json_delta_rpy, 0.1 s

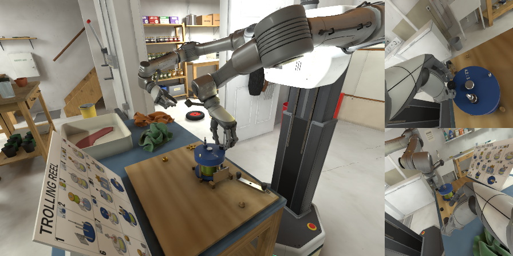R 537 -292 212, -71 41 -57, 50 87 0, 21, tips 15 24 122, 17 77 124, 7 47 80, -11 43 71. L 490 52 135, 0 0 -100, 32 -95 0, 30, tips 15 -28 134, 26 -74 136, 7 -74 135, -11 -44 71. Base. Camera 852 558 498, -39 -82 -43, -89 44 -4

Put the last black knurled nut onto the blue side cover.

{"left": {"position": {"x": -0.9, "y": -3.0, "z": 8.3}}}
